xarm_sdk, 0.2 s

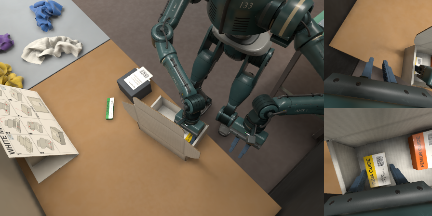R 534 115 22, 26 2 -97, 5 -100 0, 65. L 501 320 135, 48 3 -88, 4 -100 -1, 26. Base. Camera 856 346 1001, -33 -35 -88, -65 76 -7
right.set_servo_cartesian([534.1, 115.1, 21.7, -179.8, -15.0, 2.9])
right.set_gripper_position(500)
left.set_servo_cartesian([501.1, 319.8, 135.2, -179.5, -28.7, 2.3])
left.set_gripper_position(200)
base.move(0.0, 0.0, 0.0)

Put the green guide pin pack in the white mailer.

right.set_servo_cartesian([531.9, 115.0, 46.2, -179.8, -15.0, 2.9])
base.move(-0.1, -0.1, 0.0)
